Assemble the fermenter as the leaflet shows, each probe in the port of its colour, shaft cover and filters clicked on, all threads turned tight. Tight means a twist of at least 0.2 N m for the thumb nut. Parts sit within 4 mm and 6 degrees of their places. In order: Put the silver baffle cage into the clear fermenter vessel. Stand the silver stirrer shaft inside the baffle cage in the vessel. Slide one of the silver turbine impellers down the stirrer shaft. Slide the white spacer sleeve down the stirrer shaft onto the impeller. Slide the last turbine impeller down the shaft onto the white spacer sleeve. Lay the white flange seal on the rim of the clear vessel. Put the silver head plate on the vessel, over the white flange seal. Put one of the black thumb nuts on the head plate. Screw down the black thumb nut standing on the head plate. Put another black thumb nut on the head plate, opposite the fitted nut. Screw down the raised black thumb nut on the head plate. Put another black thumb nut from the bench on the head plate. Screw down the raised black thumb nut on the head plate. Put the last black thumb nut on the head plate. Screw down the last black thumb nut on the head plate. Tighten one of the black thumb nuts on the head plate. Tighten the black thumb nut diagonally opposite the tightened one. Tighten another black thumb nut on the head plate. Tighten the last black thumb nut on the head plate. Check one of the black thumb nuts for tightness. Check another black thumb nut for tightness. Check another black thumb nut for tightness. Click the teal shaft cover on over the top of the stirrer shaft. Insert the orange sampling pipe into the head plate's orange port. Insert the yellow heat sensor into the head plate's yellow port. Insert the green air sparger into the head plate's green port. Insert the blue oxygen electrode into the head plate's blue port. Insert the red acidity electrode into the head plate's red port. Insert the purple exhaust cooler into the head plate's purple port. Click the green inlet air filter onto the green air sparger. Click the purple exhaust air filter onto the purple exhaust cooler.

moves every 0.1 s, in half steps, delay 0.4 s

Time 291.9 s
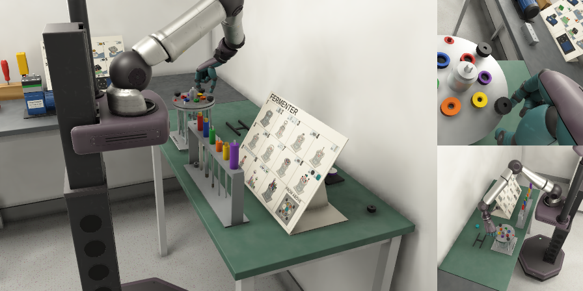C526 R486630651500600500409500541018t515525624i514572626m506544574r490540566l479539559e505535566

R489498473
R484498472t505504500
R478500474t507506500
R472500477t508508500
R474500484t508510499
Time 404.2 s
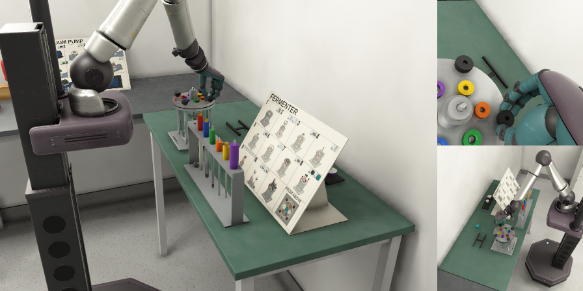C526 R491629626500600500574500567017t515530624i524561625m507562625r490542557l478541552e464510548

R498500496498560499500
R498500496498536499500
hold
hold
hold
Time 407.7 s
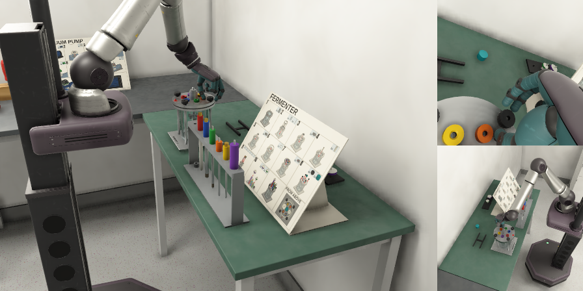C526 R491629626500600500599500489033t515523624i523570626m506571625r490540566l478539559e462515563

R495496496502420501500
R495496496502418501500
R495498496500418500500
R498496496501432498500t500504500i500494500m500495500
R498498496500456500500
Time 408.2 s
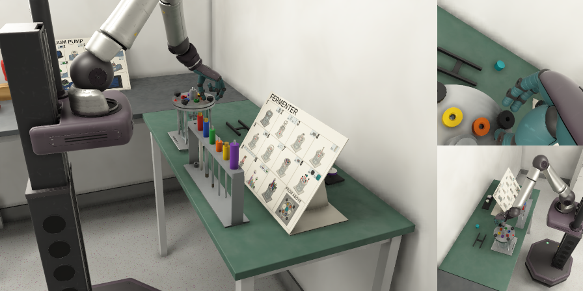C526 R492629626501600500597500523033t515523624i523570626m506571625r490540566l478539559e462512557

Rt500504500i500494500m500495500
Rt499503500i500494500m500495500
Rt499503500i500494500m500495500
Rt500499500i500499500m500497500
Rt501513496i499493497m500494497r500500499l501500499
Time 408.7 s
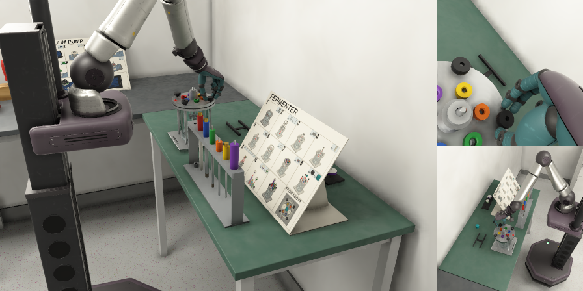C526 R491629626500600500575500566026t516526624i523566626m506567625r490540566l478539559e463510548

Rt503528490i498486494m499488494r500500497l501500497
Rt504538483i497480492m499483491
Rt504536484r500500497l501500497
Rt504536484m499482491r500500497l501501497
R500498497
Rr500500497l500500498
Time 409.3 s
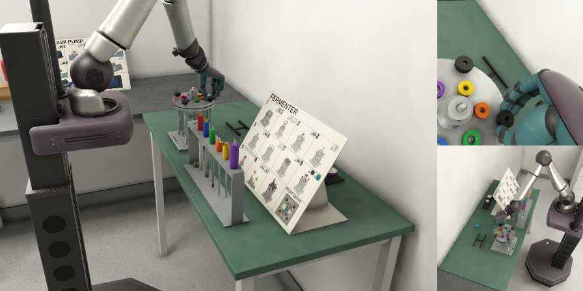C526 R491629626500600500573500569018t516529624i524562625m506563625r490540565l479539558e463510548

Rr500501497l500500498
R500500497
hold
Ri496481492r500501498l500501499
hold
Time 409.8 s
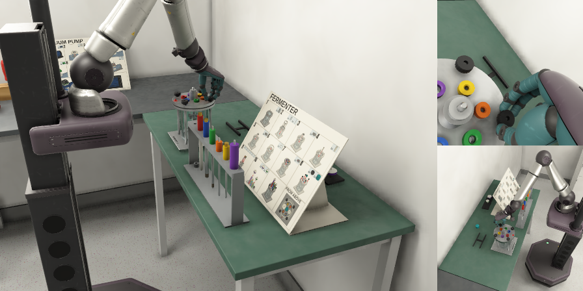C526 R491629626500600500573500569016t516530624i524561625m506562625r490540560l479540554e463510548

hold
R500500497501524498500t503536483r499501499l500501499
R500500497501550498500
R500500497500570500500
R500500497500580500500
R501500496500584500500
R501500496500582500500
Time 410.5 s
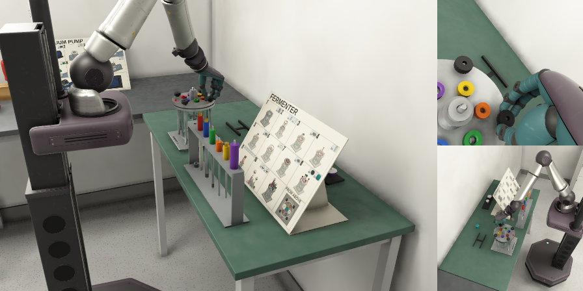C526 R491629626500600500576500565016t516530624i524561625m505562625r490542557l478541551e463510548

R499500494500562500500
Rt512536483i496483493m499481491r500501499
hold
Rt516535483
hold
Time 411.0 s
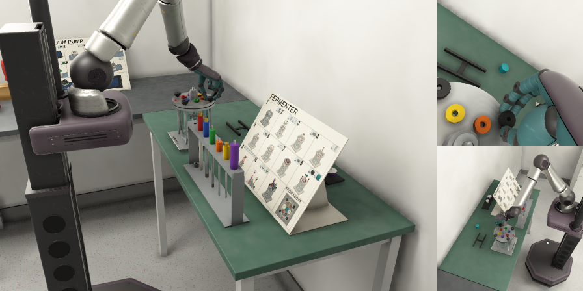C526 R491629626500600501598500519015t508531623i524559625m506563625r490542556l478542551e462512557

hold
R501500493498524499500t517535483m502480490
R501500493498542499500
R501500493500542500500t518536483
R498500493499528502500
Rt521536483
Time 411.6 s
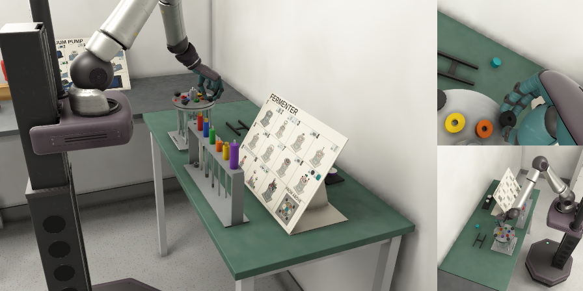C526 R491629626500600501600500509015t507531623i523559625m503563625r490543556l478542551e462513559

hold
Rt523537482i497483492m496479489
hold
R498498499500500500500
Ri494482492m493478488
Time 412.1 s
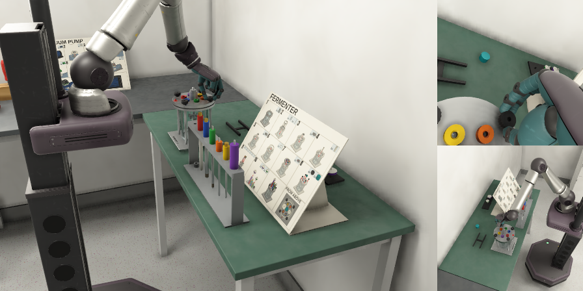C526 R491629626500600500600500491015t506531623i524558625m510563625r490543556l478542551e462515563

hold
R498498499
hold
hold
R498498499500500500500
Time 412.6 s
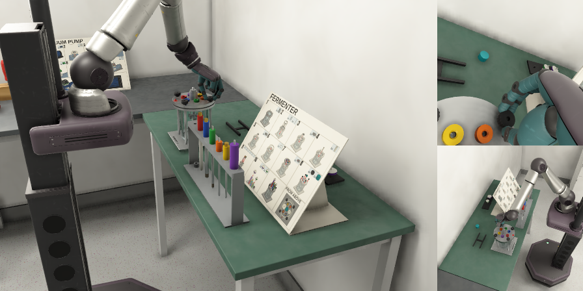C526 R491629626500600500600500491015t507531623i525558624m512563625r490543556l478542551e462515563

hold
hold
Rt522538481i498481492m494477488
Rt516534485i499483493m494479489
Rt509515497i499493498m497492497
Rt500499500i499501500m500501500
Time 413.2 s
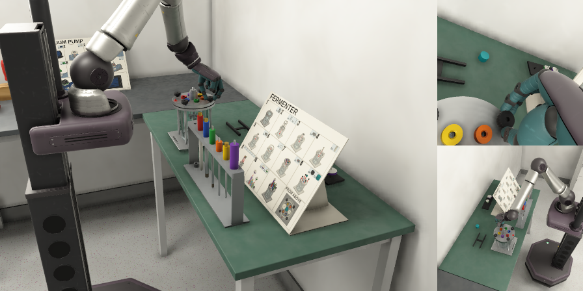C526 R492629626500600500600500492016t508530623i522560625m511562624r490543556l478542551e462515563

Rt500497500i499503500m500503500
Rt501496500i499505500m502504500
Rt505493500i500509500m500508500r500499504l500499503
Rt507494501i500508500m498505500
Rt506497501i501505500m497502500r500498507l501498506
Rt504501501
Rm498499500r500501503l500500503
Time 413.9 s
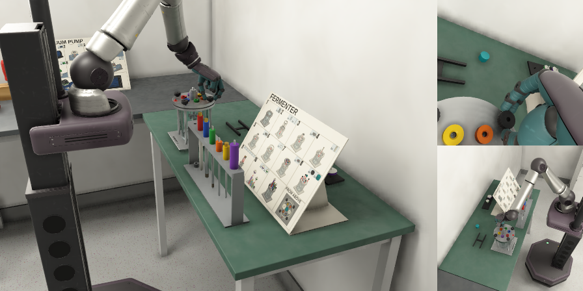C526 R492629626500600500600500491023t507527623i523563625m511566625r490543556l478542551e462515563

Rr500500502l500500502
Rm499500500r500500502
hold
Rr500499501l501500501
Rr500499501
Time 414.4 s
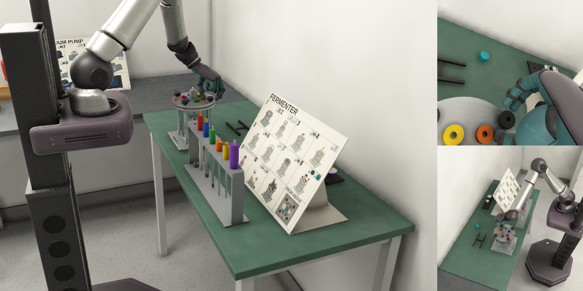C526 R492629626500600500600500491032t515523624i524570625m507570625r490542563l478540557e462515563

hold
R498488496500504500500
R498476496
R497468497
R497468497
R497476497
hold
R498492496
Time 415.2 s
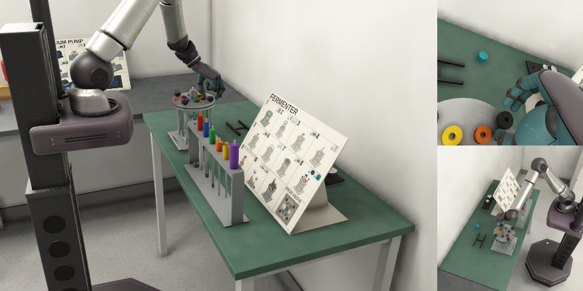C526 R492627626500600500599500490032t515523625i524570625m507570625r490540566l479539559e461514563

hold
hold
hold
R478494489500488500500
R456488482500474500500
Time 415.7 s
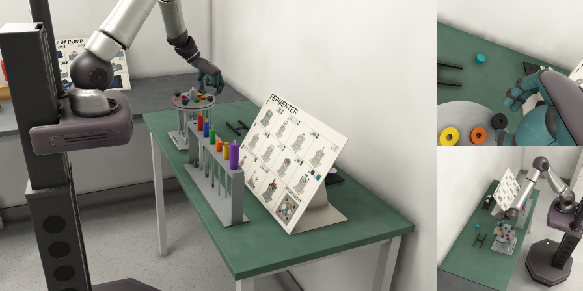C526 R491624626500600500599500489032t515523625i524570625m507570625r490540566l479539559e460513561

R426480470502456501500
R405474461502442501500
R395476458502436501500
R397484459500436500500
R419504467500452500500
R448520478500468500500
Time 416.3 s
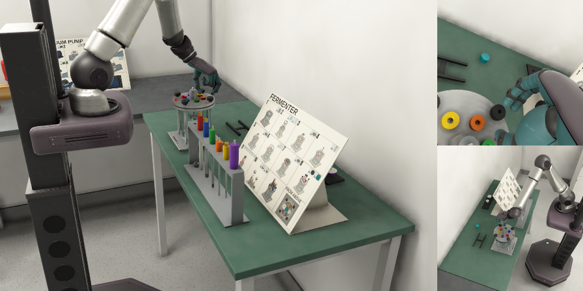C526 R486623624500600500600500500032t515523625i524570625m507570625r490540566l479539559e457509557

R475522487
hold
hold
hold
hold
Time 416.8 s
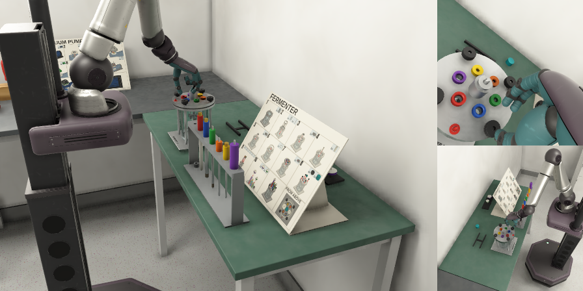C526 R469621617500600500593500536032t515523625i524570625m507570625r490540566l479539559e448501548

R498514499
R498526499
R498534499
R498532499
R498522496
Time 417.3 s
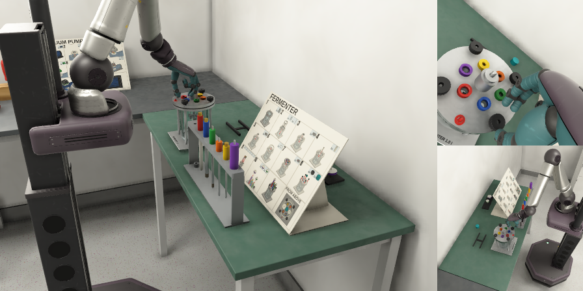C526 R468623617500600500592500538032t515523625i524570625m507570625r490540566l479539559e449501549

hold
R498504496
Rt500506500i500495500m500496500
hold
R498500499i500495500m500496500
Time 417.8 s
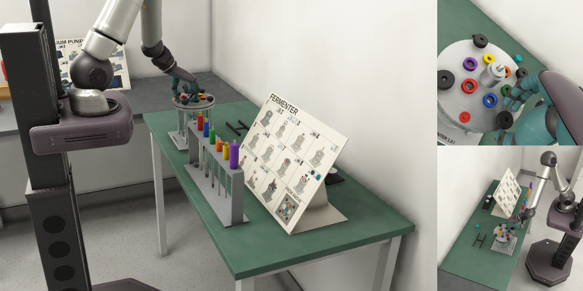C526 R468628617500600500592500538032t515523625i524570625m507570625r490540566l479539559e452505553

Rt500500499i500495500m500496500
Ri500495500m500496501
Ri500495500m500496501
Ri500500499m500495500
Rt502514497i499493498m499494497r500500499l500500499
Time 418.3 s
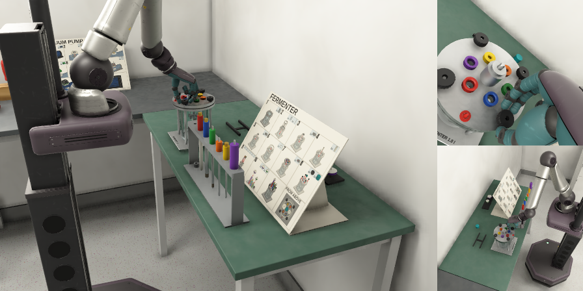C526 R468629617500600500592500538023t515527625i524565625m507566625r490540566l479539559e453505553

Rt503528491i498486495m499488494r500500497l500500497
Rt503530489i498485495m499487493
Rt503526491i498487495m499488494r500500497
Rt503527490i497486495m499486493r500500497l501501498
Rl501501498
Rt502528490r500500497l501501498
